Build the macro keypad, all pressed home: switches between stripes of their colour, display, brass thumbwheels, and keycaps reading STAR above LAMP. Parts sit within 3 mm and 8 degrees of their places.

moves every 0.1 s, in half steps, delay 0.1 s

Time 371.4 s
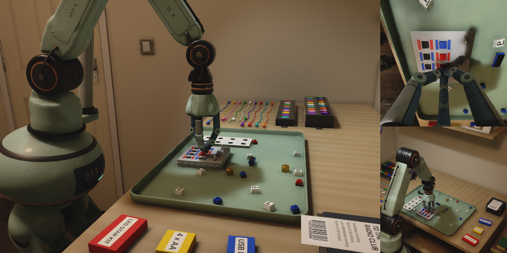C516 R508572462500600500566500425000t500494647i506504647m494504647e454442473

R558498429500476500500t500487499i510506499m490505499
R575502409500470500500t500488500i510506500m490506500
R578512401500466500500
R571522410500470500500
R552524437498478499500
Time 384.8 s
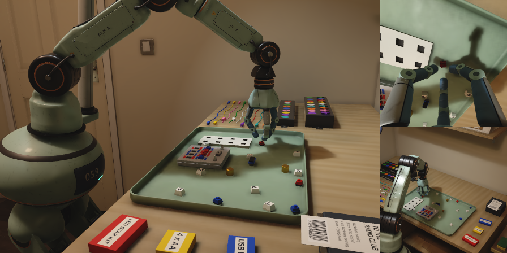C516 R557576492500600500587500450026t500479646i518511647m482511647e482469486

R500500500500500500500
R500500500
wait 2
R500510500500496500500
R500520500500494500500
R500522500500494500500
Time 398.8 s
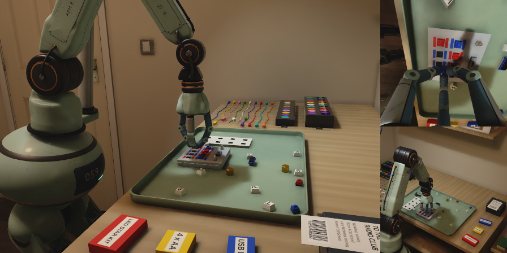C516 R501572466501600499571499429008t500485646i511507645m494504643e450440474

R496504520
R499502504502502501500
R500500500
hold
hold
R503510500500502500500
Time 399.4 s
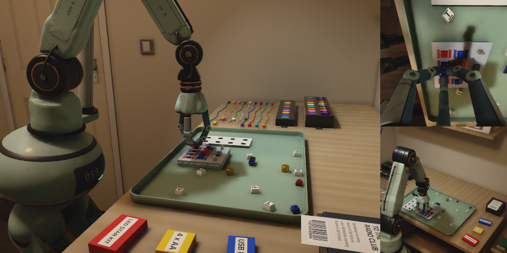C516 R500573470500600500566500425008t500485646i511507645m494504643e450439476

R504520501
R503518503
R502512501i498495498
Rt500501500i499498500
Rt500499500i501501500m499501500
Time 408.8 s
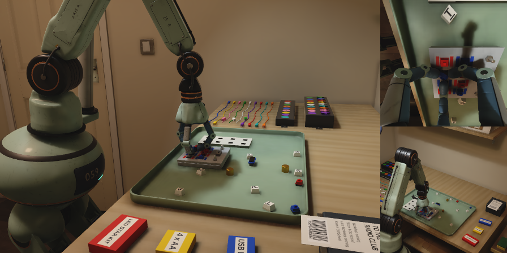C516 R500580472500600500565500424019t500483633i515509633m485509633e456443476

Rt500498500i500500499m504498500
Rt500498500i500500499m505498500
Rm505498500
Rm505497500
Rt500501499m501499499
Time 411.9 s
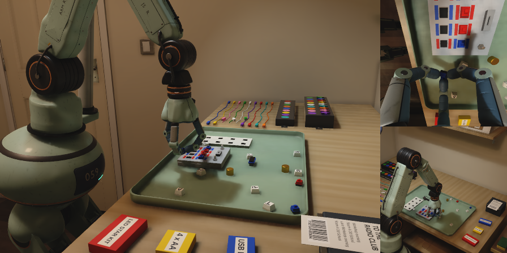C516 R492572446500600501565501424012t500484632i513508632m491505632e446439467

R498518490
R500532497
R500534500
R499532502
R500526500
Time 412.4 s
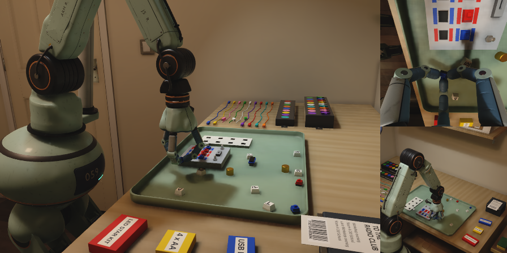C516 R491578443499600501565501424012t500484632i513508632m491505632e450442464

R500520500
hold
hold
R500500500
hold
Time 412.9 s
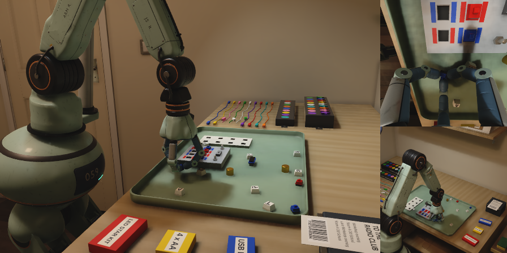C516 R491582443499600500565501424012t500484632i513508632m491505632e453444463

hold
R502502501
R502506501498500499500
hold
R500504500
R500504500
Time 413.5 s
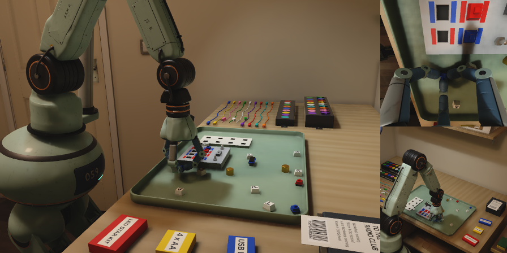C516 R491583443500600500565500424012t500484632i513508632m491505632e454444463

R500506500
hold
R500504500
R500500500
hold
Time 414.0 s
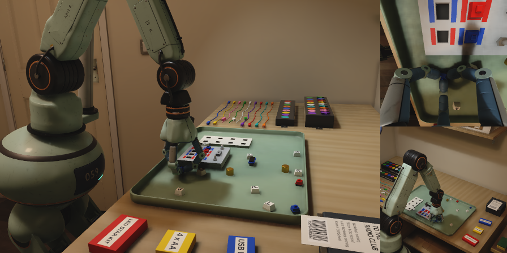C516 R491584443500600500565500424012t500484632i513508632m491505632e455445463

hold
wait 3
Rt500501500i498499499m501500500
R500500500501500498500t500501500i499500500m501500500
Rt500498500i502501500m498501500
Rt500496500i504502500m496502500
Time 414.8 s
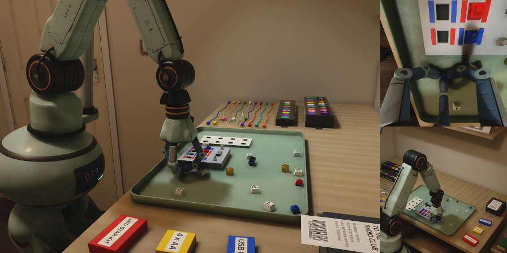C516 R491584443501600500565500424012t500484632i513509632m491506632e454445462

Rt500490501i508504500m488506500
Rt500492500m489506500
Rt500496500i504502500
hold
hold
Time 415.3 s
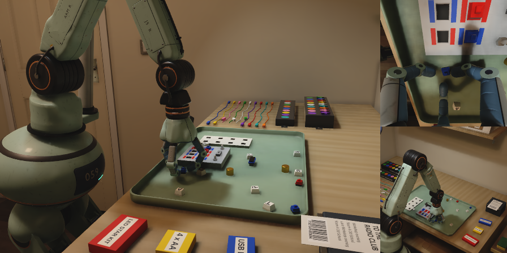C516 R491584443501600500565500424032t500475632i521512632m480512632e454445462

R500498500
R500490500
R500484500
R500488500
hold
hold
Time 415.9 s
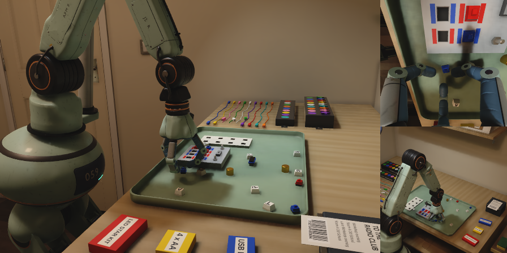C516 R491581443501600500565500424032t500476632i521512632m479512632e453443463

R500500500
R500498500
R500488500
R500478500499500502500
R500472500
R500474500
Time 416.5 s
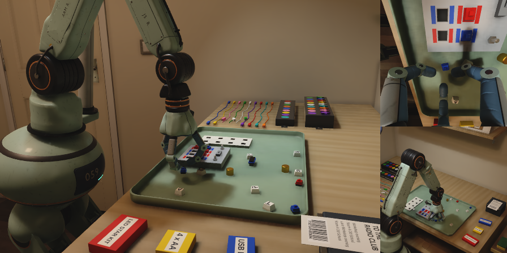C516 R491579443500600500565500424032t500476632i521512632m479512632e451442464

R500474500
R500474500
R500474500
R500474500
R500472500
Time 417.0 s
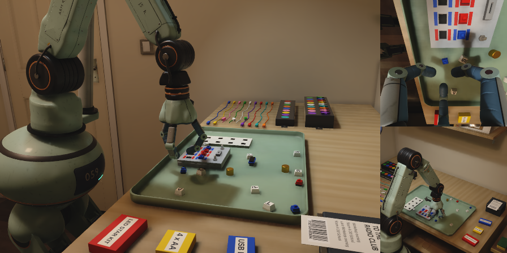C516 R492571443500600500565500424032t500476632i521512632m479512632e446439467

R500474500
hold
R500496500
hold
hold
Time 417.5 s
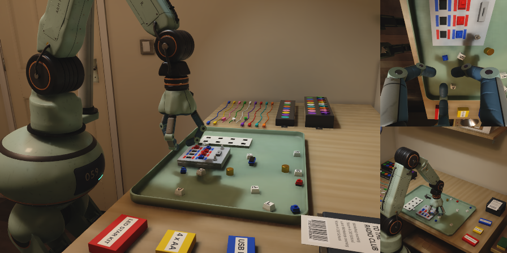C516 R491566443500600500565500424032t500476632i521512632m479512632e442437468

Rt500500501i501500501m500500501
Rt500493506i506503506m494503506
Rt500476514i522512514m479512514
Rt500459515i534520515m466520515
Rt500452508i540523509m461523509
Ri530517502m471517502
Rt500481498i519511498m481511498
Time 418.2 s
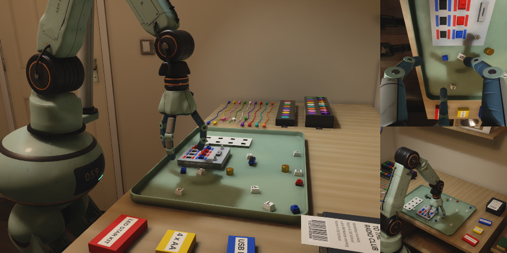C516 R491566443500600500565500424106t500437649i552530649m448530649e442437468

Rm491505498
hold
Rt500505499i496497499m504498499
Rt500513500i490494500m510494500
hold
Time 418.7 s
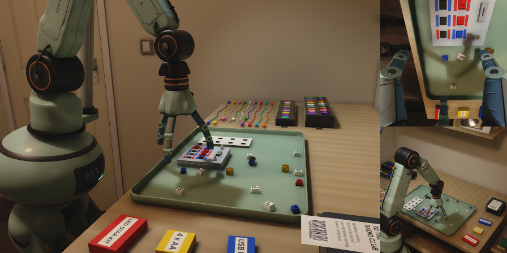C516 R491566443500600500565500424141t500421647i568539647m432539647e442437468

Rt500510499i491495499m509495499
Rt500506499i491495499m509495499
Rt500505500i491495500m509495500
Rt500505500i490494500m510494500
Rt500506500i489494500m511494500
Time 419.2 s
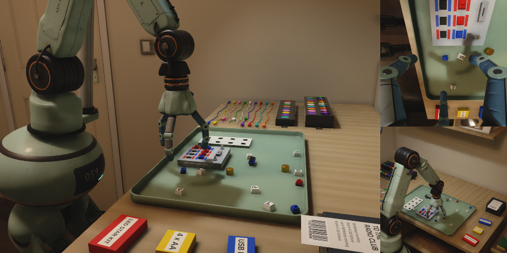C516 R491566443500600500565500424109t500435647i554531647m447531647e442437468

Rt500507500i490494500m510494500
Rt500508500i490494500m510494500
Rt500508500i490494500m510494500
Rt500508500i490494500m510494500
Rt500509500i489494500m510494500
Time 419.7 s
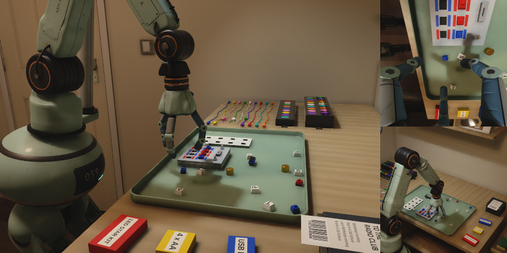C516 R491566443500600500565500424078t500447647i539522647m462522647e442437468

Rt500511500i489494500m510494500
Rt500512500i489494500m511494500
Rt500512500i489494500m511494500
Rt500512500i495497500m509495500
Rt500512500i495497500m505497500
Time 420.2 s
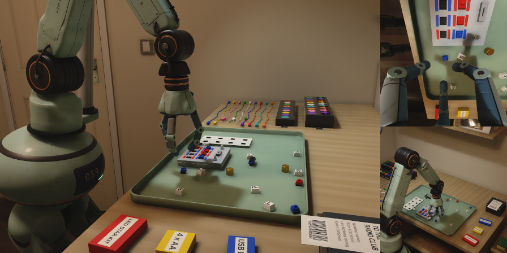C516 R491566443500600500565500424044t500463647i523514647m477514647e442437468

Rt500512500i497498500m503498500
Rt500502500i495497499m504498499
Rt500504498i491495497m508495497
Rt500502499i498499499m502499499
Rt500506499i496498498m504498498
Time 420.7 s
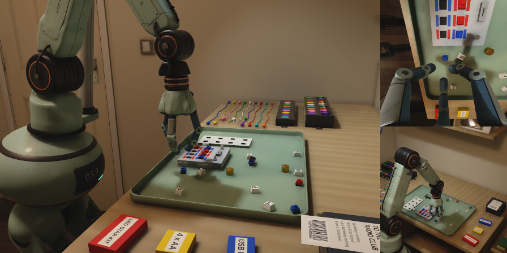C516 R491566443500600500565500424025t500474646i516509645m484509645e442437468

Rt500505499i497498498m503498498
Rt500498501i502501501m498501501
Rt500501500i499499500m501500500
Rt500499501i505503502m494503502
Rt500501501
hold
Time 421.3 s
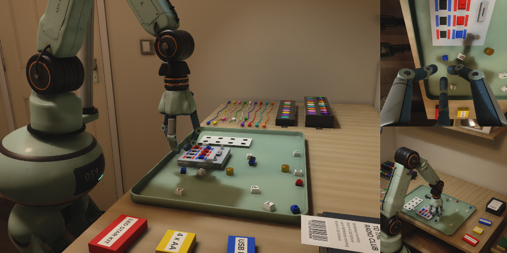C516 R491566443500600500565500424022t500478646i515509645m485509645e442437468

Ri502501501m498501501
hold
hold
R500514500t500501500m501500500
R498528499502500501500
R501532498i499500500
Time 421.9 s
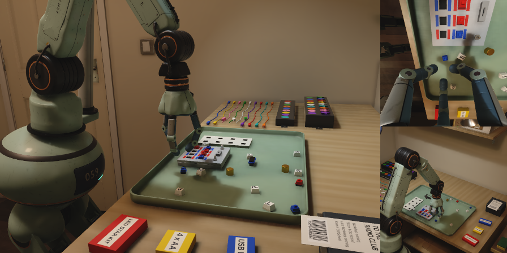C516 R491568443500600500565500424028t500478647i519511647m481511646e443437468

R500530500
R500524500
R499520502
R500510500
hold
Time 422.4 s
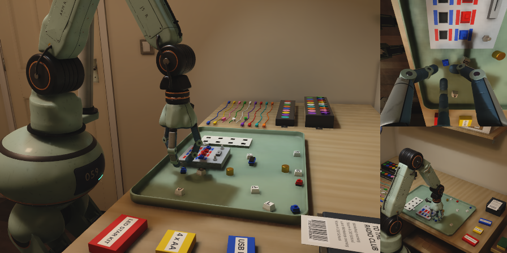C516 R491575443499600500565501424026t500479647i518511647m481511646e448440465

hold
hold
hold
R503504500500490497500
R506506499500480497500
R506510499500478500500
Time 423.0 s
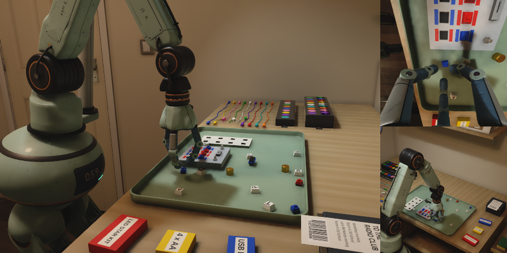C516 R492576443500600500569500428026t500479647i518511647m481511646e449441465

R507514498500480500500
R506520499500488500500
R502522501
R500518500
R500512500
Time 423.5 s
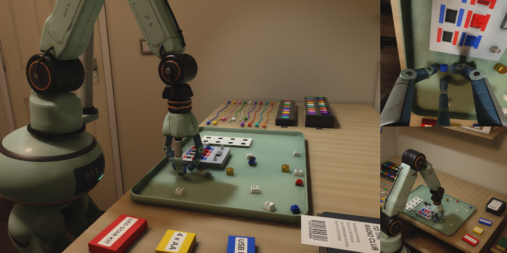C516 R493581443500600500577500436026t500479647i518511647m481511646e452443463

R500506500
R500502500
Rt500506500i495497500m505497500
Rt500503500i499499500m501499500
Rt500505498i494496498m506497498
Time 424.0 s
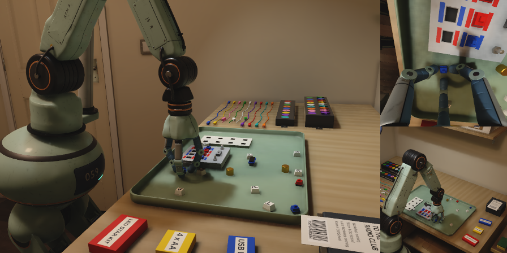C516 R493582443500600500577500436022t500481647i517510647m483510647e454444463

Rt500506498i492495497m507496497
Rm507496497
Rt500498501i502501501m501499501
Rm500500502
hold
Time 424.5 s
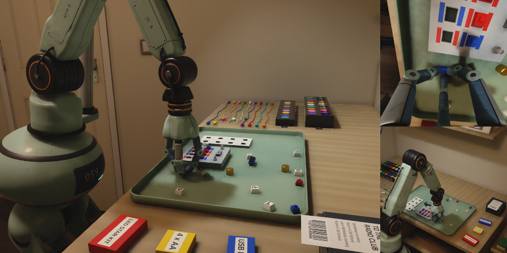C516 R493582443500600500577500436013t500484646i513508646m489506645e454444463

Ri501500500m500500501
Rt500504498i496497498m502499498
Rt500505500i497498500m502499500
Ri497498501
Rt500499500i499499500m501500500
Rt500502497i495496496m504497497
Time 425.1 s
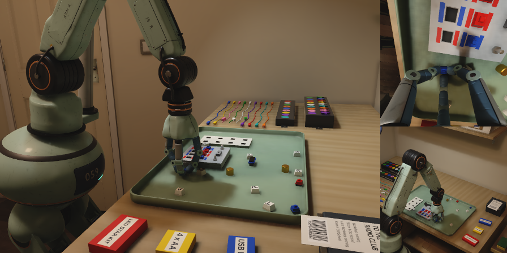C516 R493582443500600500577500436012t500485647i513508647m490506646e454444463

Rt500503497
Rt500506498i494496497m505497498
Ri496496498
R500494500
R500486500t500504499i497495499m501499500
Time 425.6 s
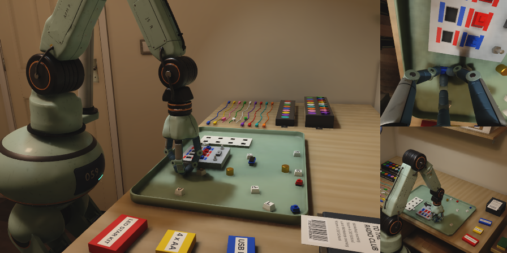C516 R493582443500600500577500436007t500486646i511508645m494504644e454444463

R499470502t500503499i498496499m500499500
R501458506
R505466519500502500500
R512478539500506500500
R518490566500512500500
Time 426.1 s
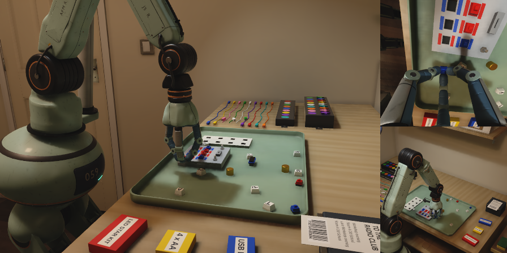C516 R494574446500600500576500435008t500485646i511508646m494504645e448440466

R524496587500516500500
R523500591500518500500
R521500582500516500500i497495498m501499499
R514500558501510498500t500504498i497494497m502498498
R509502536503506500500i496494497
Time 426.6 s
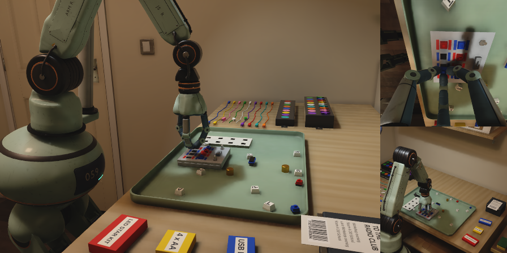C516 R500573467500600499567499425008t500485646i512507646m494504644e449439475

R505502517t500505498
hold
hold
hold
hold
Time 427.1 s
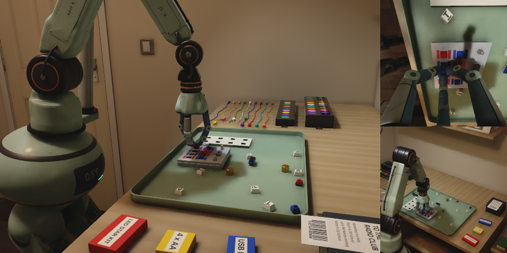C516 R500573471500600500565500424007t500485646i512507646m494503644e450440476

R501508498
R503518500
R503518500498500499500
R500510500
R499504502
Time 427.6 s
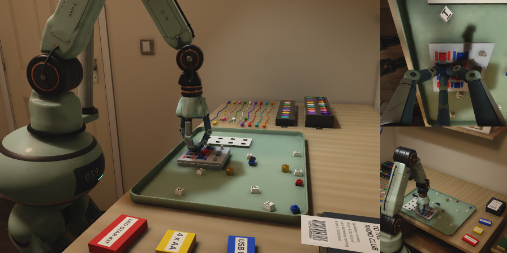C516 R501576470501600500565499424007t500485646i512507646m494503644e452441476

R500502500
hold
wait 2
R500502500
R500504500500498503500t500504498i497496498m501500500
Rt500501499i499498499m501500500
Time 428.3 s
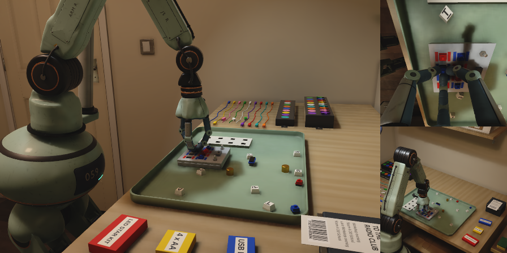C516 R501576470501600500565499424007t500485646i512507646m494503644e453441476

Rt500499500i501501500m499501500
Rt500497500i503502500m497501500
Rt500495500i504502500m495503500
Rt500493500i507504500m490506502
Rt500496500i505502500m490506502
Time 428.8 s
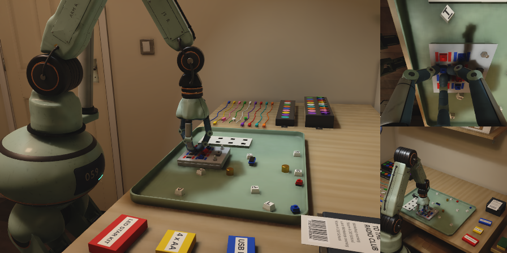C516 R501577470499600500566500425013t500482646i514509646m492504644e454442476

Rm492505502
hold
Ri500500501m497502501
hold
hold
R500488503t500502499i498499499m502499499
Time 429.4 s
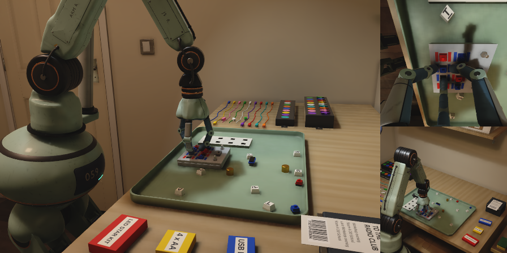C516 R501577470500600500566500425027t500478646i519511647m481511646e454442476

R501478506501500498500t500506498i493496497m507496497
R501482508t500508497i490494495m511494495
R501492508t500502501i497499501m502499501
Rt500501502i500500502m499500503
Rt500500502i501501503m498501503
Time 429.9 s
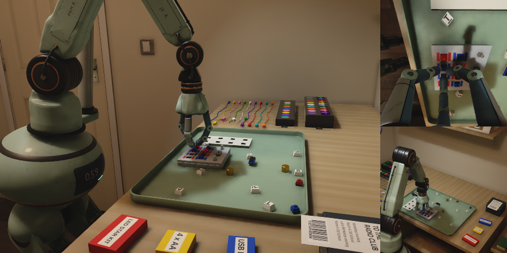C516 R501573472500600500566500425012t500484644i511506644m489507643e451440476

Rt500503501i498499501m502499501
Rt500505500i496498500m504498500
Rt500505500i496498500m504498500
Rt500505500i496497500m504498500
Rt500505500i496498500m504498500
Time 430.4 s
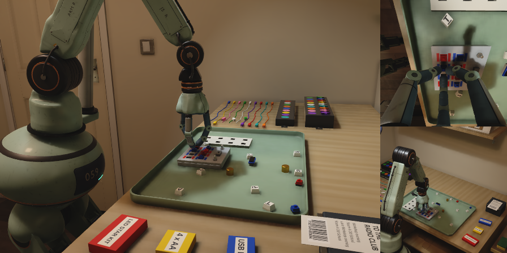C516 R501573472500600500566500425009t500488647i510506647m489507647e451440476

Rt500505500i496497500m504497500
Rt500505500i495497500m504497500
Rt500504500m504497500
Rt500504498i495497497m504497497
R500504500t500506497i493496496m507496496
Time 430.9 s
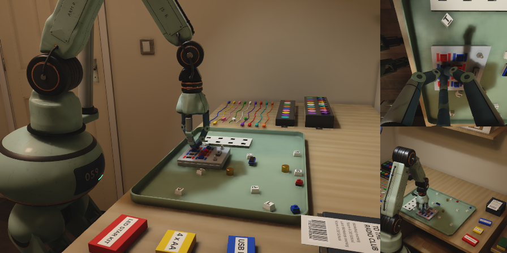C516 R501573472500600500566500425000t500493648i507504648m493504648e451440476

R500508500t500506497
R500510500
R500512500
R500512500t500507497i492495496m508495496
R500514500i491495495m509495495
